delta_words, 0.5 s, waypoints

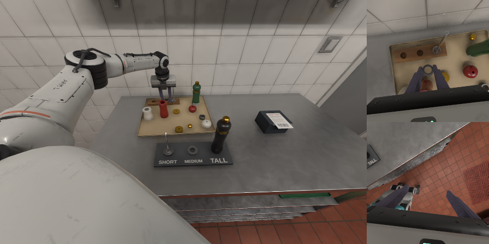R 475 179 -24, 0 100 0, 81 0 -59, 128. L -106 427 665, -1 97 26, 100 -1 6, 34. Base. Head 36 43. Camera 504, 0 68 73, 100 0 0

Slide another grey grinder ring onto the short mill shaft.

R right 0 L right 5 up 92 near 50 ccw 6 close 34 B500500500
